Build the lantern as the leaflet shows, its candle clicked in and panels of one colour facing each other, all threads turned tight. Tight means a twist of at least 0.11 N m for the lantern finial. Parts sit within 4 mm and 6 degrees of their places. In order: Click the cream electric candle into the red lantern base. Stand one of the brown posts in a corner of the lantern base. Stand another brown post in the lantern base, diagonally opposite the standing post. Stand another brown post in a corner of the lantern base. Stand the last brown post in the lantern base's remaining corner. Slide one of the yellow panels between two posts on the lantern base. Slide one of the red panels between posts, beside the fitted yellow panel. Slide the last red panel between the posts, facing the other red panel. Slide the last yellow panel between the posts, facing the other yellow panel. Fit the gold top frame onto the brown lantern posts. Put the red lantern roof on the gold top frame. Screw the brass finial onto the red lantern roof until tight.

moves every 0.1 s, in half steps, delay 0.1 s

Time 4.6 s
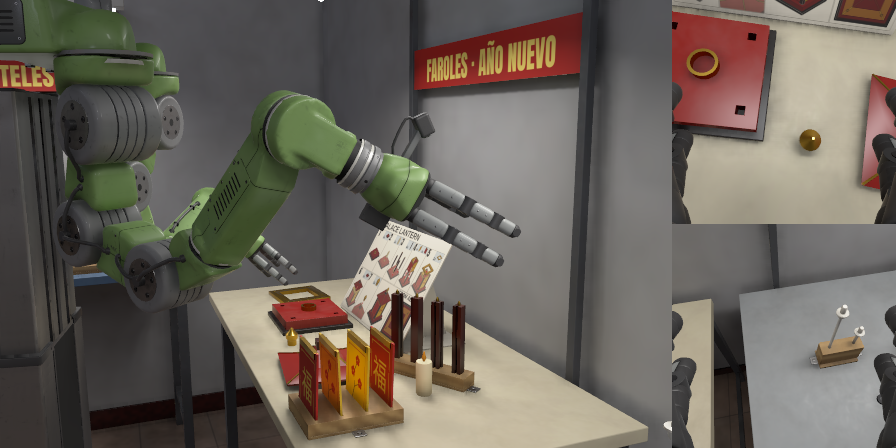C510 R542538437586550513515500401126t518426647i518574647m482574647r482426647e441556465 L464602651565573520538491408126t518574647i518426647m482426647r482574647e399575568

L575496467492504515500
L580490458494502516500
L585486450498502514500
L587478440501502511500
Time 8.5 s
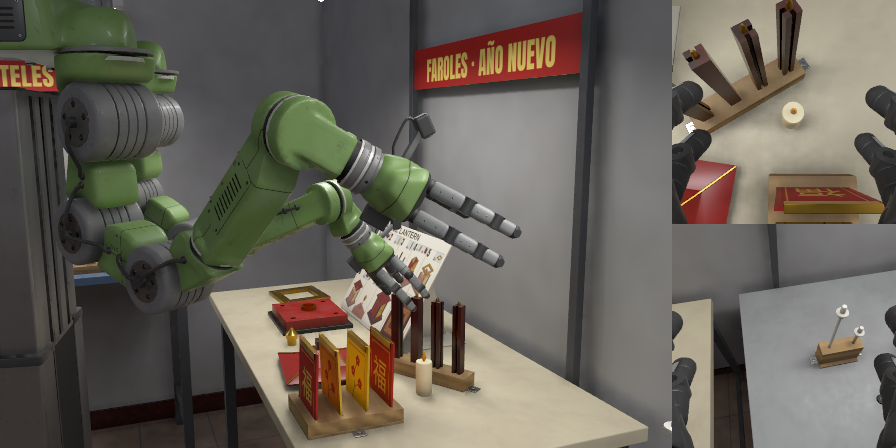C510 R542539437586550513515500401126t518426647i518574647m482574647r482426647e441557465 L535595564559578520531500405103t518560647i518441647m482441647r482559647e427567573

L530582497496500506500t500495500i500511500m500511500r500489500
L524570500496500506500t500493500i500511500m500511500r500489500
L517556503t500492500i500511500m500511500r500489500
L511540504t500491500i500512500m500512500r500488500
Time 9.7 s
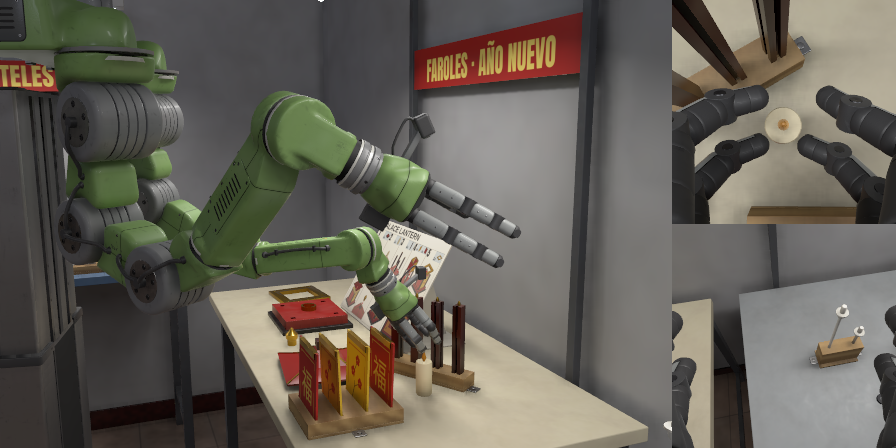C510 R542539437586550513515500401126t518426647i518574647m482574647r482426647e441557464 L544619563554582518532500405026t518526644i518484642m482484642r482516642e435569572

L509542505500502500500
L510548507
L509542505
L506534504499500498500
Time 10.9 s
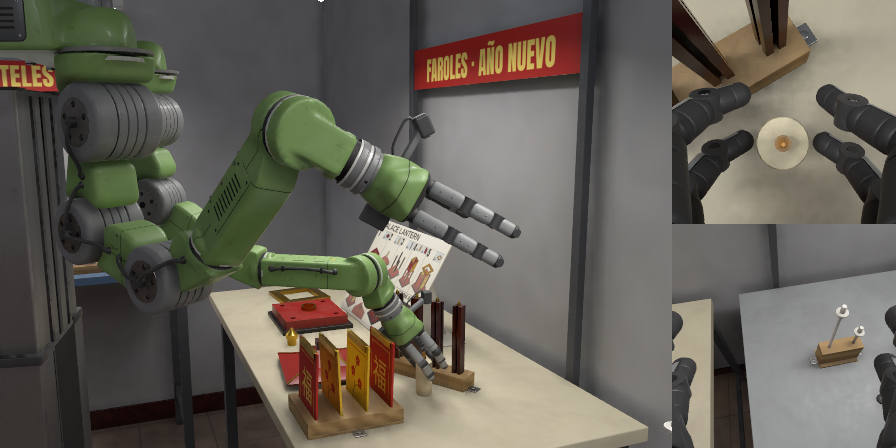C510 R542539437586550513515500401126t518426647i518574647m482574647r482426647e441557464 L547632564555582518531500405037t518526647i518473647m482473647r482527647e438570571

Lt500470485i500541478m500541478r500459478
Lt500459473i500553458m500556457r500444457
Lt500469479i500540467m500555456r500445456
Lt500514507i500482510m500501502r500499502
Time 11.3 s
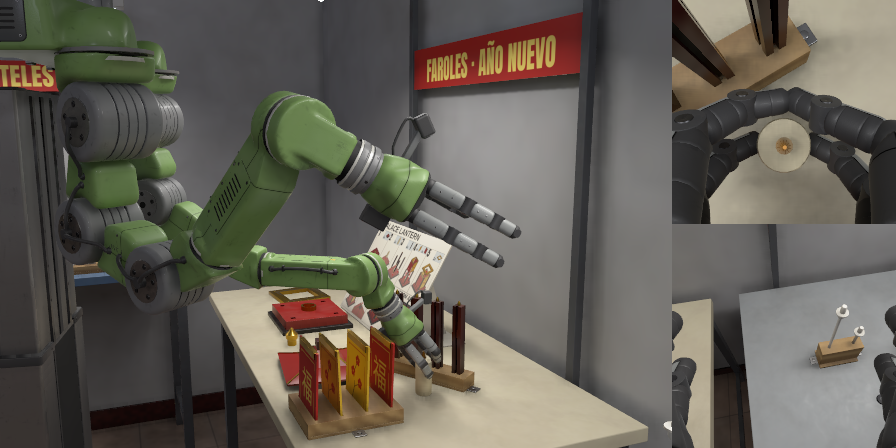C510 R542539437586550513515500401126t518426647i518574647m482574647r482426647e441557464 L547632564555582518531500405000t518507640i518497637m482479645r482521645e438570571

L498494501t500515507i500481510
L498488501i500481508r500498502
L498482501t500507502i500489503m500503500r500496500
L498476501m500505499r500495499
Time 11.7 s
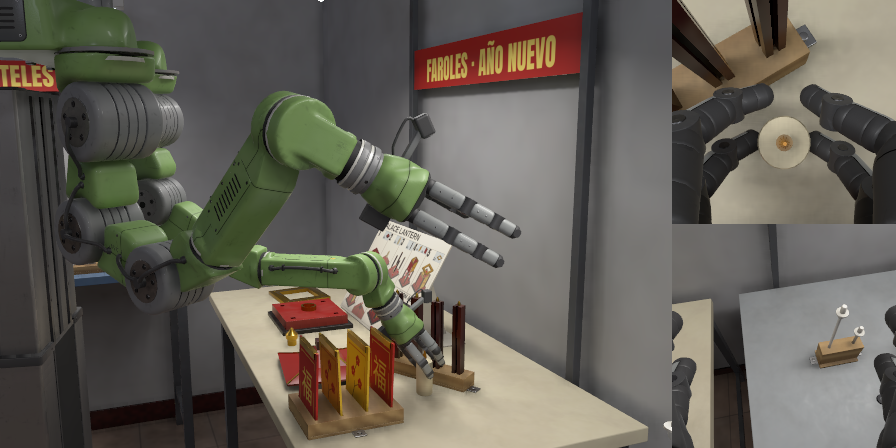C510 R542539437586550513515500401126t518426647i518574647m482574647r482426647e441557464 L547631564555582518531500405021t518519646i518482646m482477648r482523648e438570571

L498474501i500499500r500495499
L499476503m500506499r500494498
L499486503t500499500m500506499
Li500501500m500507498r500493498
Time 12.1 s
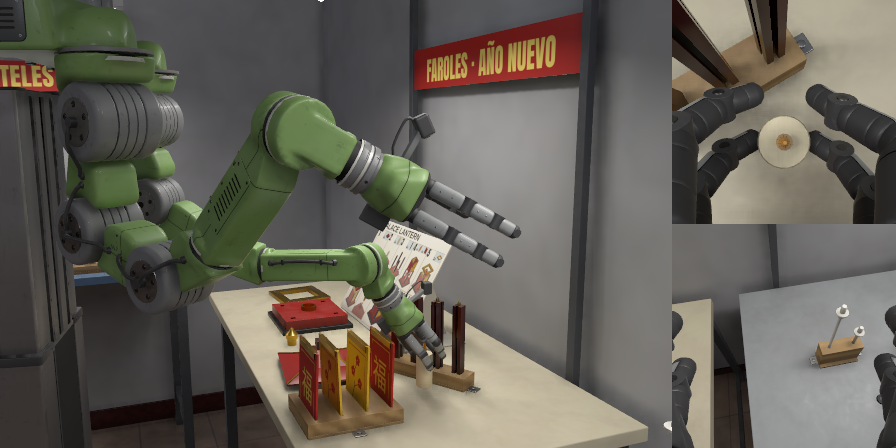C510 R542539437586550513515500401126t518426647i518574647m482574647r482426647e441557464 L547626564555582517531500405026t518521647i518479647m482477648r482523648e438569571

Lr500493498
Lm500508498
L496494502m500509497r500492497
L494474507
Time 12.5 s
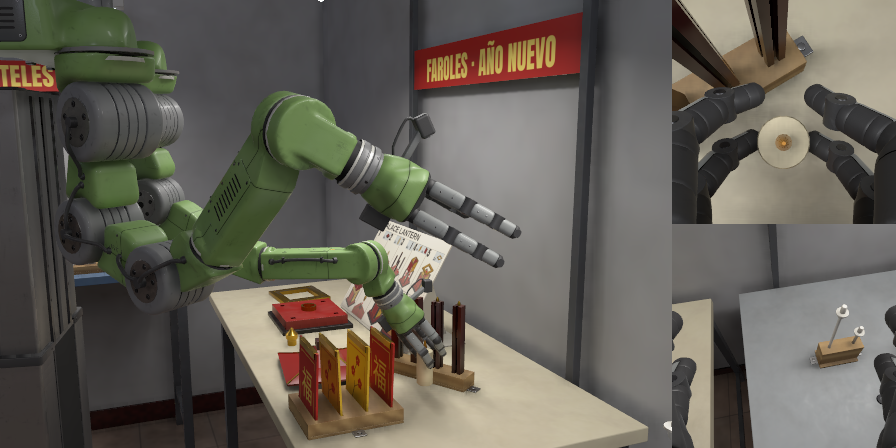C510 R542539437586550513515500401126t518426647i518574647m482574647r482426647e441557464 L547626564555582518531500405025t518520647i518480647m482477648r482523648e438569571

L491452513r500491497
L485434525m500510497
L477422537r500490497
L474416548
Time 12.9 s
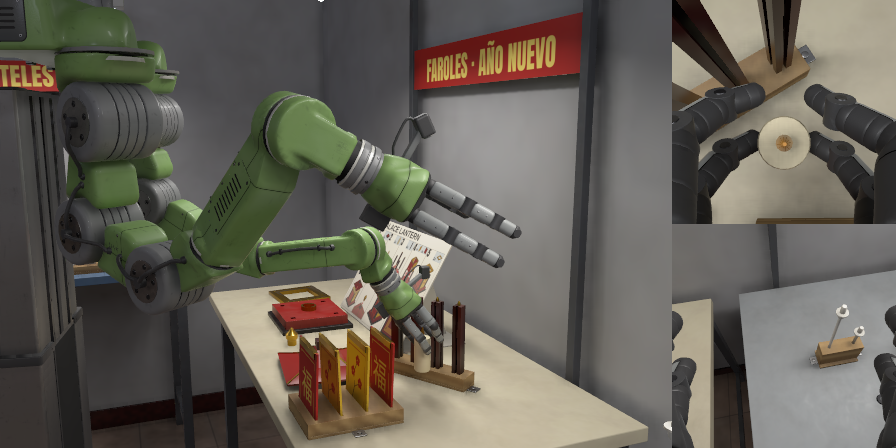C510 R542539437586550513515500401126t518426647i518574647m482574647r482426647e441557464 L546617567555582517531500405024t518520647i518480647m482478647r482523647e436568573

L472414553m500511497r500489497
L471412556m500511496
L471414556r500488496
L469418561m500512496
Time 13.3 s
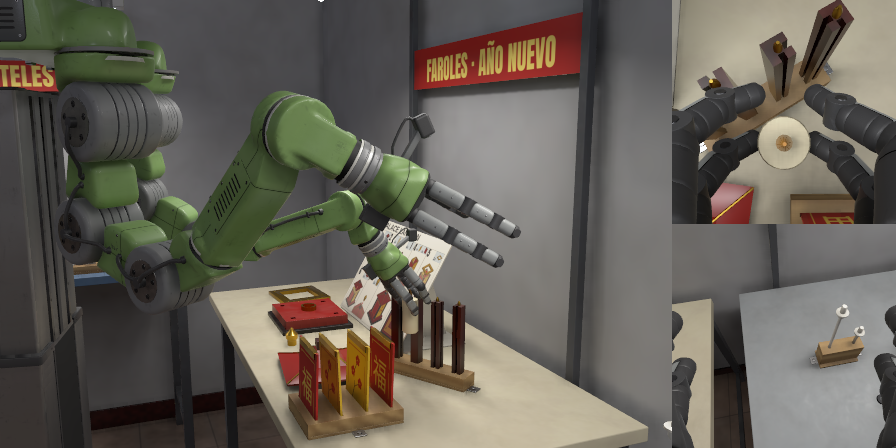C510 R542538437586550513515500401126t518426647i518574647m482574647r482426647e441557464 L540599577555582517531499405024t518520647i518480647m482478647r482523647e431566576

L464424565r500487496
L461432573m500513496r500487496
L458442579r500486496
L454456585
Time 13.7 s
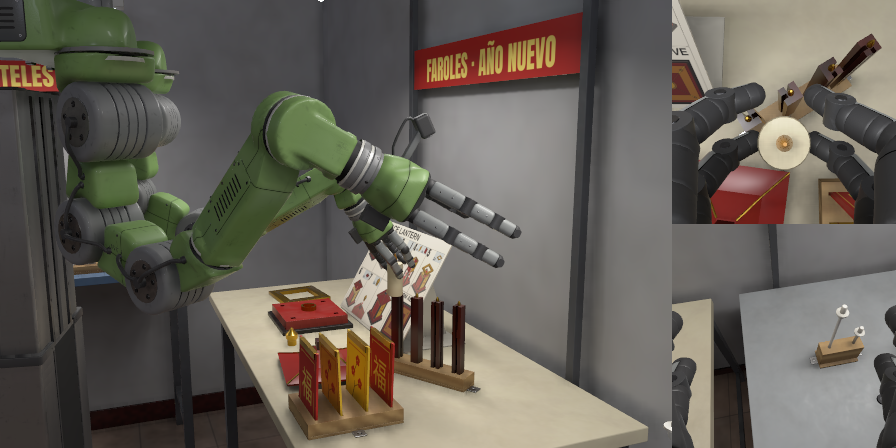C510 R542539437586550513515500401126t518426647i518574647m482574647r482426647e441557464 L533583590555582517531499405024t518520647i518480647m482478647r482522647e428562580

L451468589m500514496
L450482592r500485495
L451490593
L451496593m500515495r500484495
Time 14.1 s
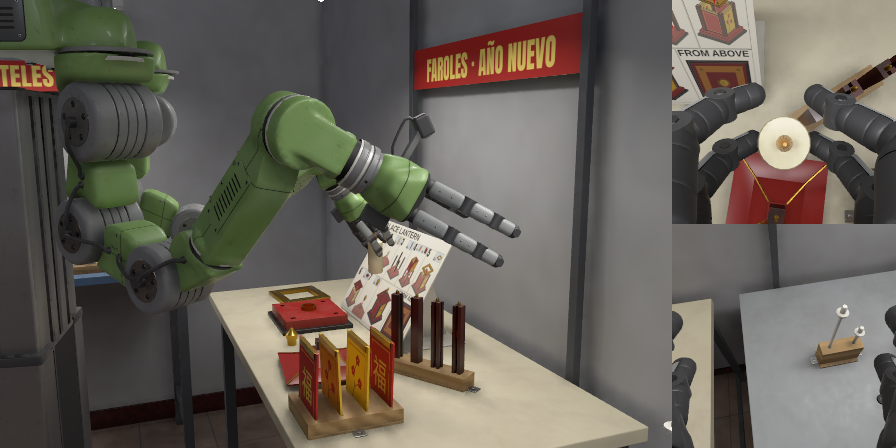C510 R542538437586550513515500401126t518426647i518574647m482574647r482426647e441557464 L523576609555582517530499405024t518520647i518480647m482478647r482522647e422561584

L449498594
L448500592m500516495r500484495
L448500592r500483495
L450500592
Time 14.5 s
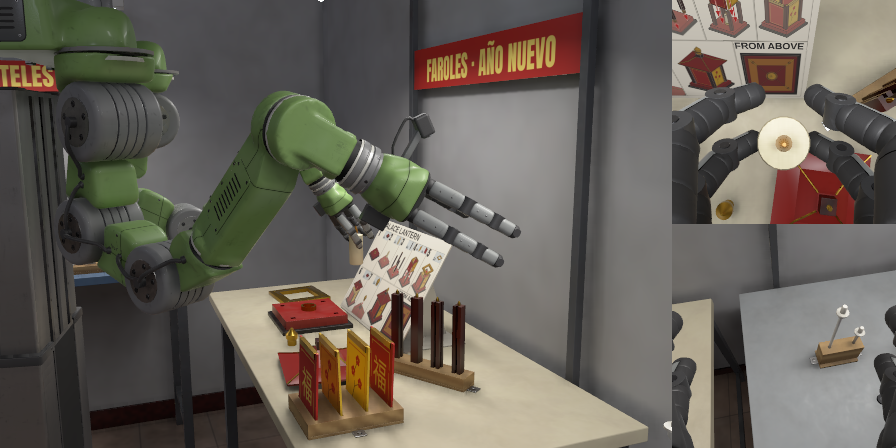C510 R542538437586550513515500401126t518426647i518574647m482574647r482426647e441557464 L513575629555582517530499405024t518520647i518480647m482478647r482522647e418561588

L450502592m500517495
L450510592r500482494
L450518592m500518494
L451530589
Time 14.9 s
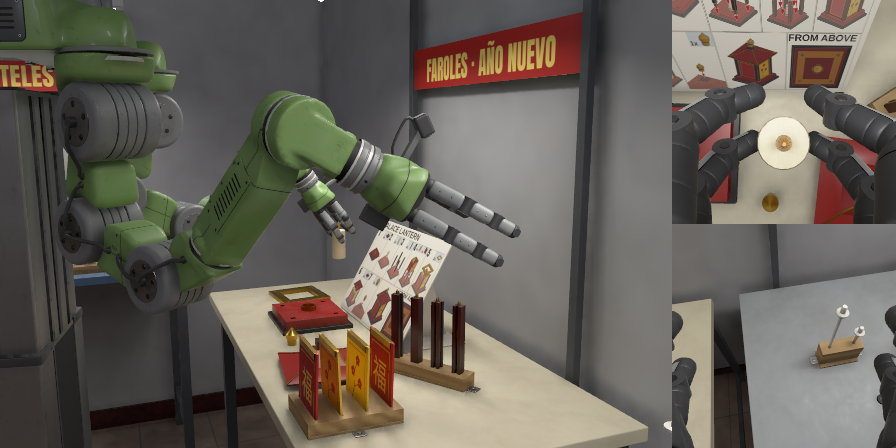C510 R542538437586550513515500401126t518426647i518574647m482574647r482426647e441557464 L502576648555582517530499405024t518520647i518480647m482478647r482522647e417560592

L453538584
L455550578m500519494r500481494
L459558574r500481493e498520523
Re504502498 L461568569m500520493e498526525
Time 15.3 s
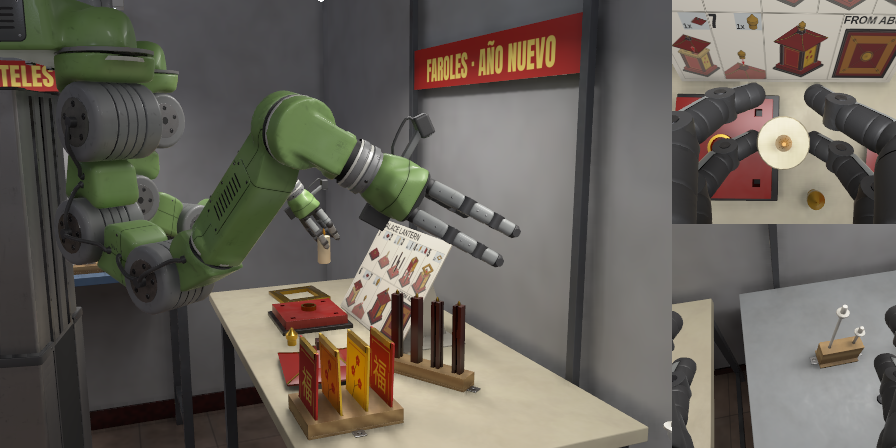C510 R542538438586550513515500401126t518426647i518574647m482574647r482426647e441557464 L493585666555582517530499405024t518520647i518480647m482478647r482522647e416562598

L463572563r500480493
L467572557
L471572551m500521493
L477568540
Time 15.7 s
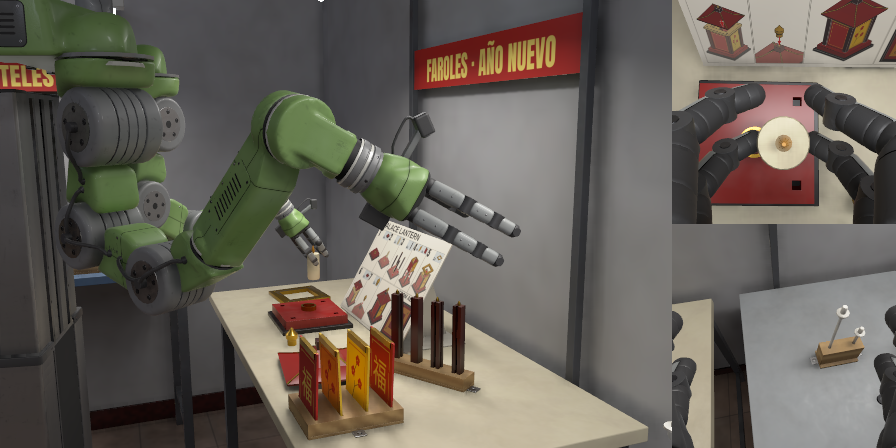C510 R542538438586550513515499401126t518426647i518574647m482574647r482426647e441557464 L485600681555582517530499405024t518520647i518480647m482478647r482522647e415566604

L483560530503498501500m500521492r500479492
L489550518
L493538508m500522492
L495520503r500478492
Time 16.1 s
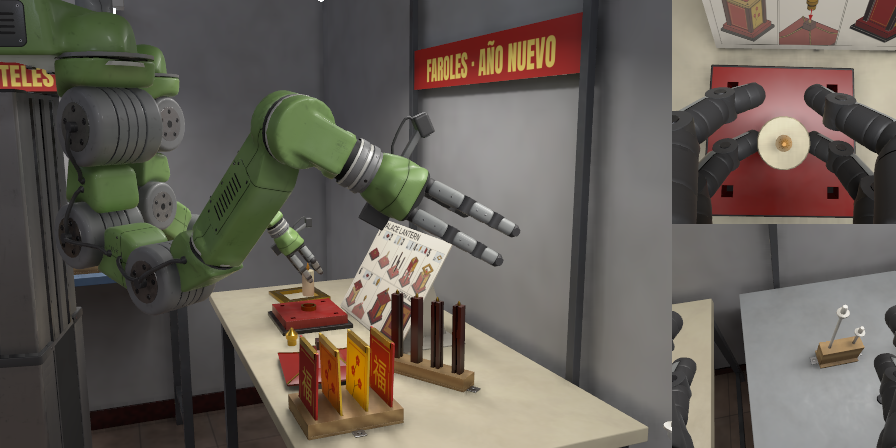C510 R542538438586550513515499401126t518426647i518574647m482574647r482426647e441557464 L481613688555582517531500405024t518520647i518480647m482478647r482522647e415569607

hold
Lm500523491r500478491
L499498498
Lr500477491
hold
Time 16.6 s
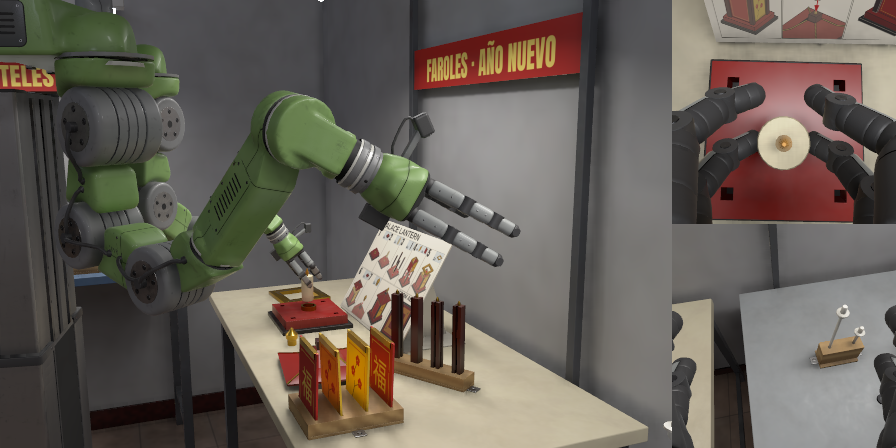C510 R542538438586550513515499401126t518426647i518574647m482574647r482426647e441557464 L481616688554582518531500405024t518520647i518480647m482478647r482522647e415570607

L499498498m500524491
L500498496r500477491
Lr500476491
Lm500525490
Lr500476490
